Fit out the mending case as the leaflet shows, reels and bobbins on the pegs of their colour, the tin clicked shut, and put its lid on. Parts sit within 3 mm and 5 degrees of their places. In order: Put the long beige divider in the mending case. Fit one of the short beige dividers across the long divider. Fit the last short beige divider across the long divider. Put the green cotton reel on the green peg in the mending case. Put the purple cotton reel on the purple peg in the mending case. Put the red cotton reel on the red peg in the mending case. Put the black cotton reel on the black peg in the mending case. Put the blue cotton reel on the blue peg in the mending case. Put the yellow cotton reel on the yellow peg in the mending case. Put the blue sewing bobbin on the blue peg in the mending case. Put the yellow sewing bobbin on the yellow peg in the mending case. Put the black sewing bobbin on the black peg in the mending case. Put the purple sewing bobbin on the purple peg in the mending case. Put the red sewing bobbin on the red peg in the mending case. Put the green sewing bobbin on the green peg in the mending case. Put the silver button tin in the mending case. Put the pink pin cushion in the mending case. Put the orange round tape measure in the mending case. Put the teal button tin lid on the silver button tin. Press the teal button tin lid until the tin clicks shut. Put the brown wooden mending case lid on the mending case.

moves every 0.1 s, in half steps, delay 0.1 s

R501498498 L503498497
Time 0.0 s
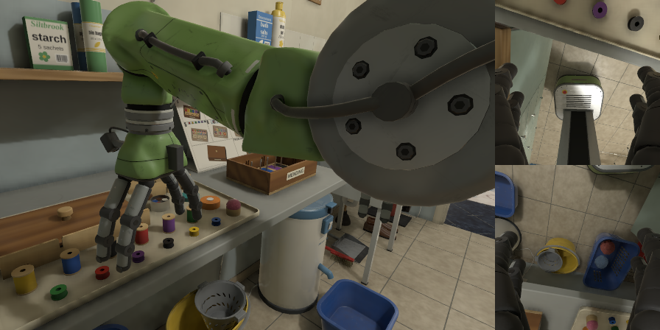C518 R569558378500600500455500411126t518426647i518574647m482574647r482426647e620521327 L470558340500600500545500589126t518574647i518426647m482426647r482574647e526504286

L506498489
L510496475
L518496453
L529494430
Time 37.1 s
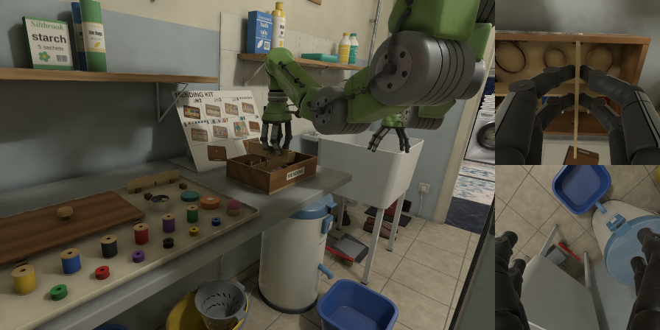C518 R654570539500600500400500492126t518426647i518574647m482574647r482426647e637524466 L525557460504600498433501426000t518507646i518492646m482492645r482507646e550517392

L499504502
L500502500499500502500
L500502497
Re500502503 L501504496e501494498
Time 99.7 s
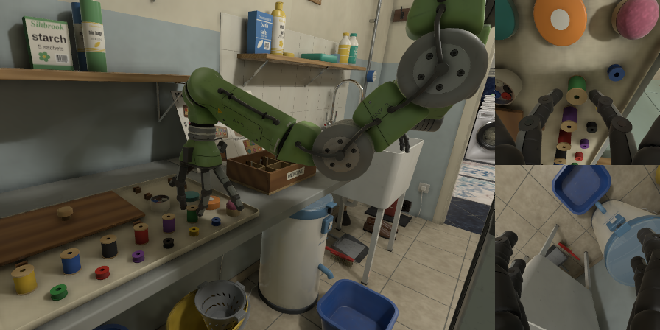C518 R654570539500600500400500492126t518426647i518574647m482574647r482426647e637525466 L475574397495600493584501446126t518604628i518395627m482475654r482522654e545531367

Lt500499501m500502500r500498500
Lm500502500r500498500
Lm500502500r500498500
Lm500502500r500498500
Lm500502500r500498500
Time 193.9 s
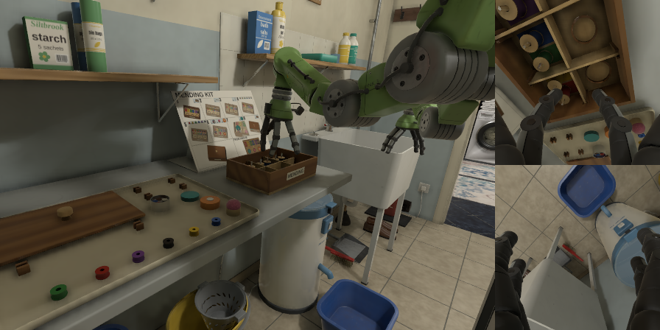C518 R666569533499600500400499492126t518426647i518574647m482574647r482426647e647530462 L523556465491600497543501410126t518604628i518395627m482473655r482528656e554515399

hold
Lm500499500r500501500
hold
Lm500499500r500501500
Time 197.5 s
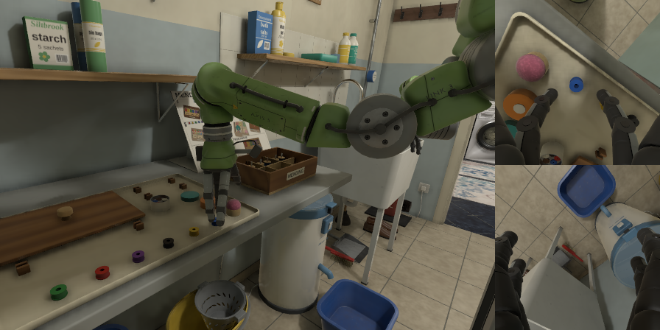C518 R663570534500600500400500492126t518426647i518574647m482574647r482426647e647530463 L491573390509600498488499401126t518604627i518395627m482467655r482533656e555519361

L501520498
Lm500499500
Lr500501500
hold
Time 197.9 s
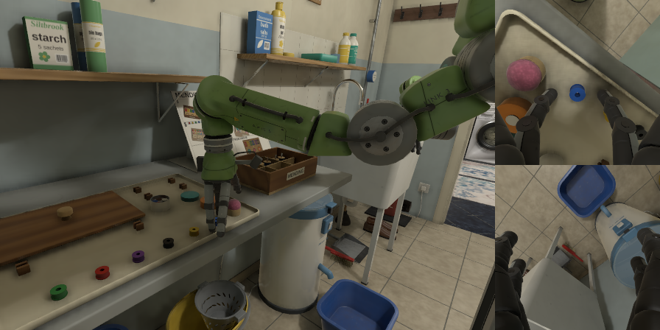C518 R663569534500600500400500492126t518426647i518574647m482574647r482426647e647530463 L491577390509600498487499401126t518604627i518395627m482466655r482534656e556521361

Lm500499500
Lr500501500
hold
Lm500503500r500497500
Lr500497500
hold
Lm500503500r500497500
Lm500503500r500497500
hold
Lm500503500r500497500
Lm500503500r500497500
Lr500497500
Lm500503500r500497500
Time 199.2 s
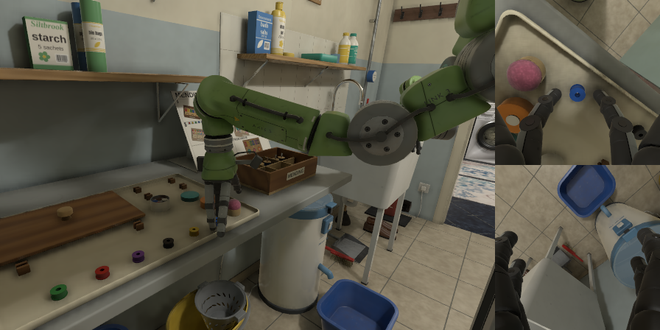C518 R663570534500600500400500492126t518426647i518574647m482574647r482426647e647530463 L491577390509600498487499401126t518604627i518395627m482473655r482528656e556521360

Lm500503500r500497500
Lr500497500
Lm500503500r500497500
Lm500503500r500497500
Lr500497500
Lt500499501m500503500r500497500
Lr500497500
Lm500503500r500497500
Lr500497500
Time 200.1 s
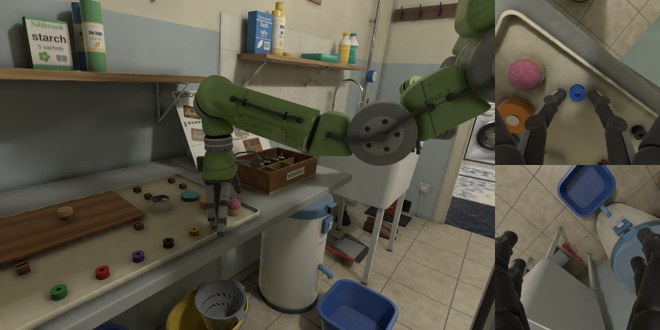C518 R663570534500600500400500492126t518426647i518574647m482574647r482426647e647530463 L491577390509600498487499401126t518604628i518395627m482479655r482521656e556521360

Lm500503500r500497500
hold
Lm500503499r500497499
hold
Lm500503499r500497499
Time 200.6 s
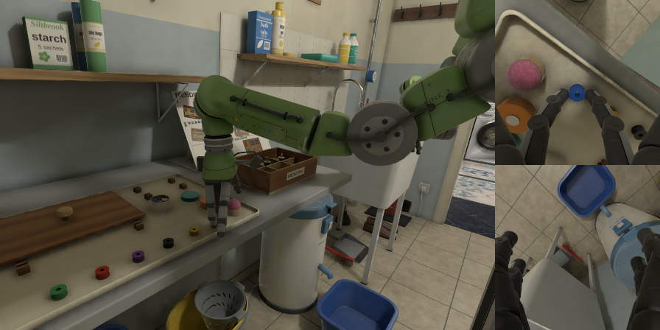C518 R663570534500600500400500492126t518426647i518574647m482574647r482426647e647530463 L491577390509600498487499401126t518603628i518395627m482482655r482517656e556521360

hold
hold
L500496497
L500480497m500502500r500498500
L500460497
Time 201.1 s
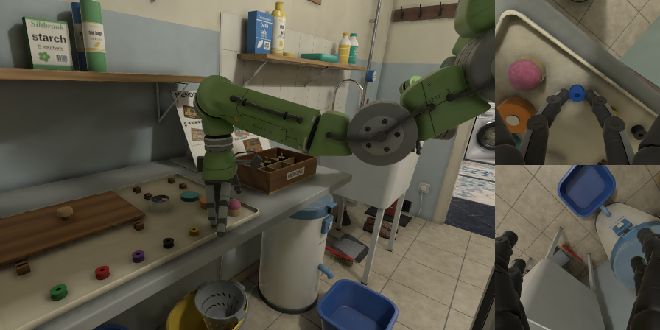C518 R663570534500600500400500492126t518426647i518574647m482574647r482426647e647530463 L491577390509600498487499401126t518603629i518395627m482483655r482517655e556521360

L502432501
L505414509500498500500
L515418538500492500500
Re500502500 L525438567498488499500m500501499e491462521
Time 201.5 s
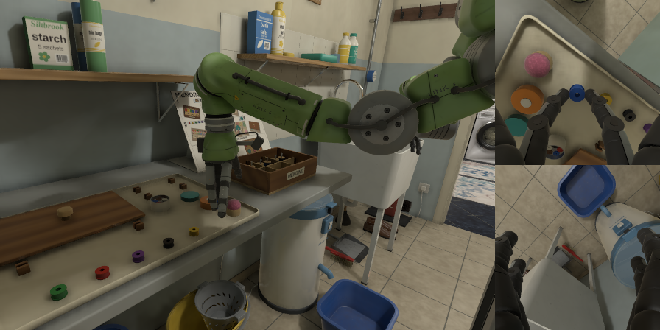C518 R663569534500600500400500492126t518426647i518574647m482574647r482426647e647530463 L491565391508600498488499401126t518603629i518395627m482483655r482517656e555516361

L533466589498484499500e491472526
L536486597500482500500e492490532
L538498601501482498500e491500536
L540500603503480500500e488498540
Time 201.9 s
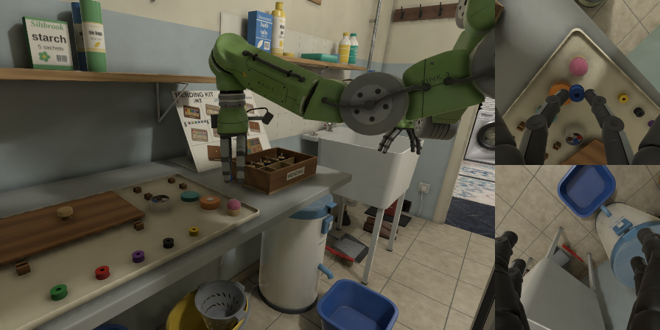C518 R663569534500600500400500492126t518426647i518574647m482574647r482426647e647531463 L497556408508600498499498400126t518603628i518395627m482483654r482517656e554511366

L540498603503480500500
L538500601503482500500
L538498601503482500500
L538500601503480500500
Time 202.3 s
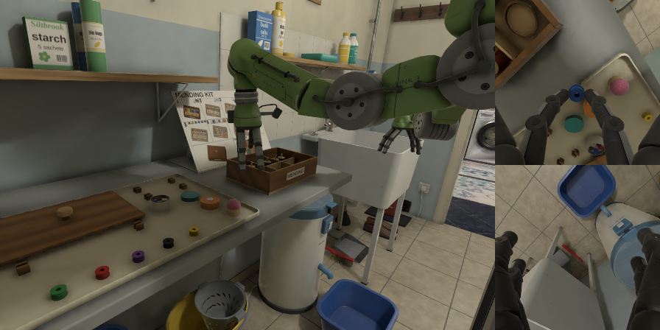C518 R663569534500600500400500492126t518426647i518574647m482574647r482426647e647531463 L505556429508600499512498401126t518603628i518395627m482482654r482517656e551511375

L537500603503480500500
L537498603503480500500
L538498601503482500500
L538498601504482501500
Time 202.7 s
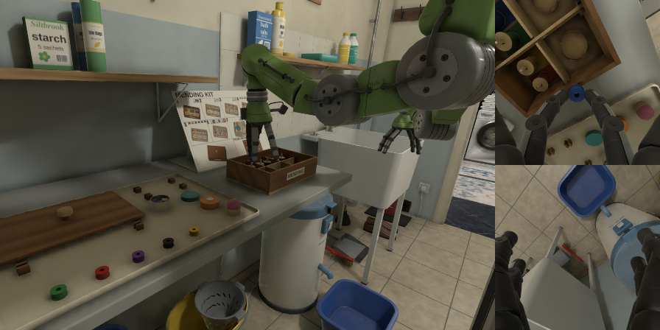C518 R663570534500600500400500492126t518426647i518574647m482574647r482426647e647531463 L512557451508600499526497403126t518603628i518395627m482482654r482517656e549511389

L538498601504480501500
L538498601504480501500
L538500599503482500500
L534504590503484500500
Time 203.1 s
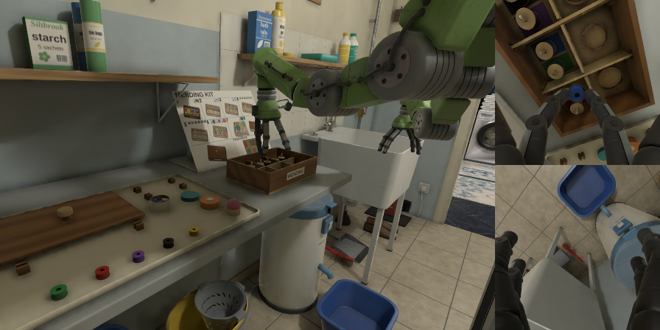C518 R663570534500600500400500492126t518426647i518574647m482574647r482426647e647531463 L520557473508600501539498408126t518603628i518395627m482482654r482517656e548509404

L523518560504488501500
L508530528504494501500
L502524504
hold
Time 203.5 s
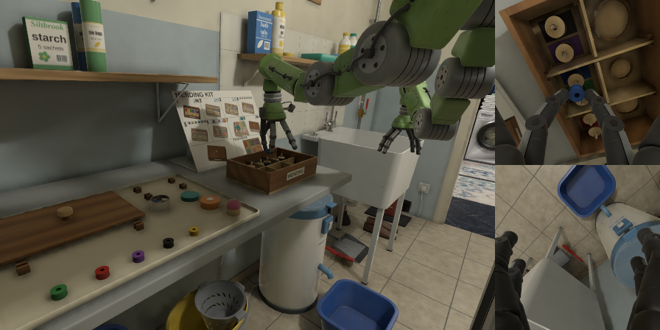C518 R663570534500600500400500492126t518426647i518574647m482574647r482426647e647531463 L525560487508600501546498411126t518603628i518395627m482482654r482517656e548505413

hold
hold
L500504497
L500508497
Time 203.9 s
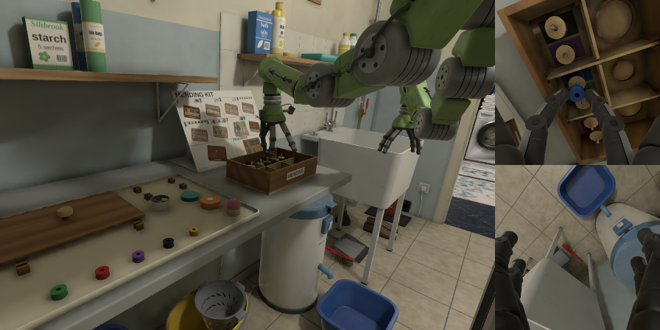C518 R663569534500600500400500492126t518426647i518574647m482574647r482426647e647531463 L525561487508600503546499411126t518603628i518395627m482482654r482517656e548506413

L498510496
L498510496
L499512494
L501514496
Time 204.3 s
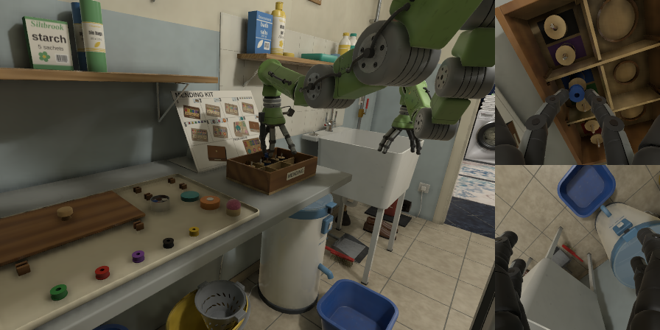C518 R663570534500600500400500492126t518426647i518574647m482574647r482426647e647531463 L525564487508600503546499411126t518603628i518395627m482482654r482517656e548506413

L500516497
L501514498
L501508496
hold
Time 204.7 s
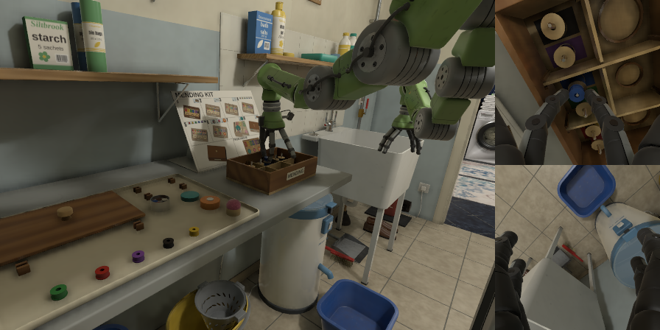C518 R663570534500600500400500492126t518426647i518574647m482574647r482426647e647531463 L525567487508600503546499411126t518603628i518395627m482482654r482517656e548507413

L500498497
hold
Lm500499500r500502500
Lm500498500
Lm500499500r500501500
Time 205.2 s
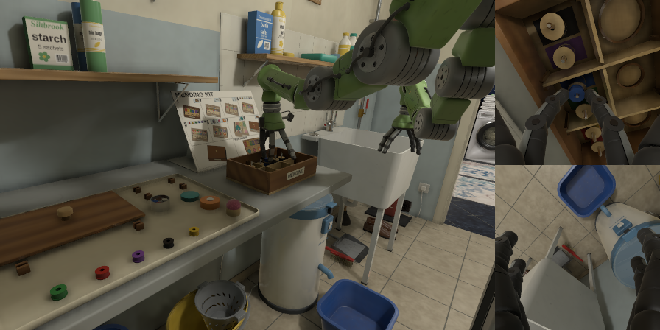C518 R663570534500600500400500492126t518426647i518574647m482574647r482426647e647531463 L525568487508600503546499411126t518603628i518395627m482482654r482517656e548507413

Lm500499500r500501500
Lm500499500
hold
Lr500501500
Lm500499500
hold
Lr500501500
Lm500499500
hold
Lr500501500
Lm500499500
hold
L501498496r500501500
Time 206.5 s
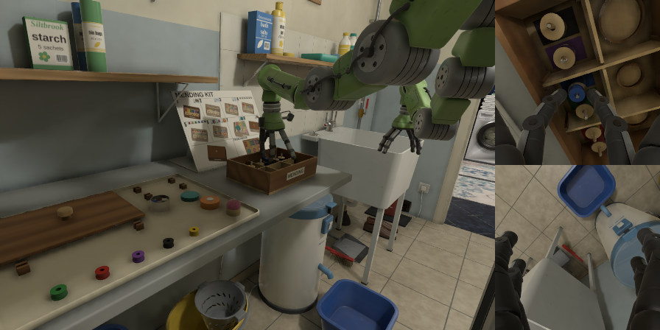C518 R663570534500600500400500492126t518426647i518574647m482574647r482426647e647531463 L525567487508600503546499411126t518603628i518395627m482478654r482520656e548507413

Lm500499500
hold
Lr500501500
Lm500499500
hold
L501488496r500501500
L501468496m500499500
L492454478500506500500
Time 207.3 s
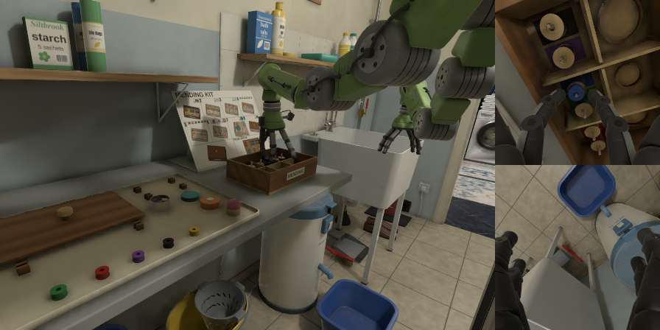C518 R663570534500600500400500492126t518426647i518574647m482574647r482426647e647531463 L525566487508600503546499411126t518603628i518395627m482477654r482522656e549508413

L479452447502514501500r500501500
L466466415500522503500m500499500
L459482396499528502500
L455496388499530502500r500501500
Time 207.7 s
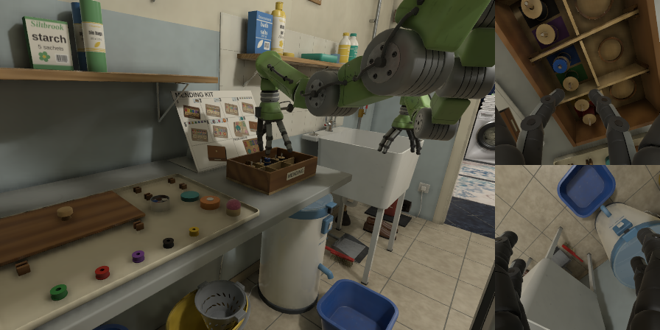C518 R663570534500600500400500492126t518426647i518574647m482574647r482426647e647531463 L521558475506600503536501407126t518603628i518395627m482476654r482523656e548510406

Re500502503 L452500388497532503500m500499500e500510428
L452502388497532503500e503502430
L452502388497532503500r500501500
L454502387497532503500m500499500
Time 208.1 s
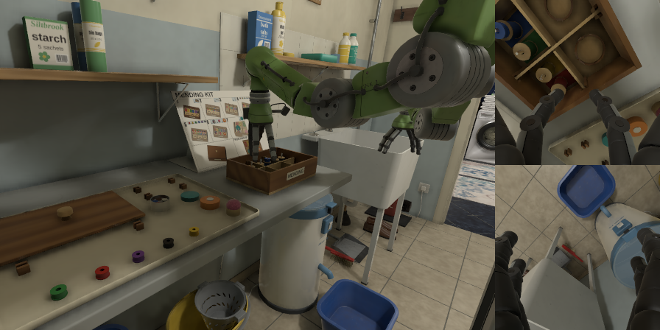C518 R663570534500600500400500492126t518426647i518574647m482574647r482426647e647531463 L511558452505600503514502401126t518603628i518395627m482475654r482524656e549513390

L454502387497532503500
L454500387497532503500r500501500
L454500387497530503500m500499500
L454502387497530503500
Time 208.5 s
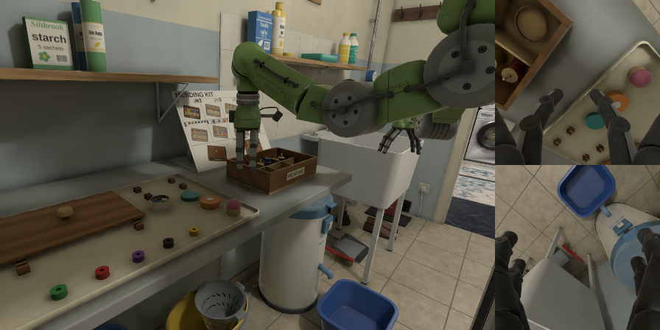C518 R663570534500600500400500492126t518426647i518574647m482574647r482426647e647531463 L502558430503600502492502400126t518603628i518395627m482475654r482525656e551514376

L454502387497532503500r500501500
L455502388499532502500m500499500
L454502387499532502500
Re500502500 L454502387497532503500r500501500e507484469
